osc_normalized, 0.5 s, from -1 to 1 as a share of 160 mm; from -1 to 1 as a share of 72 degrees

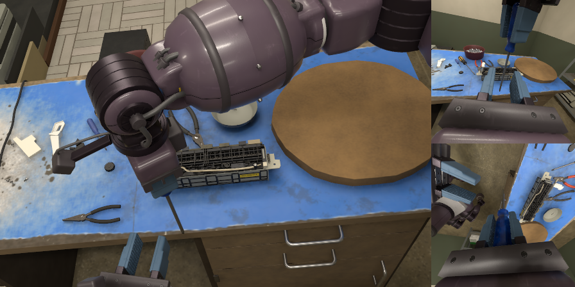R 643 -36 298, 1 0 -100, 94 -35 1, 24. L 609 36 235, 55 -84 0, -84 -55 0, 30. Camera 329 103 801, 47 -37 -80, -73 -67 -11

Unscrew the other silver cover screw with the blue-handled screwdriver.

[-0.151, 0.324, -0.001, 0.010, 0.001, -0.661, 1.00, 0.000, 0.000, 0.000, 0.000, 0.000, 0.000, 0.35]
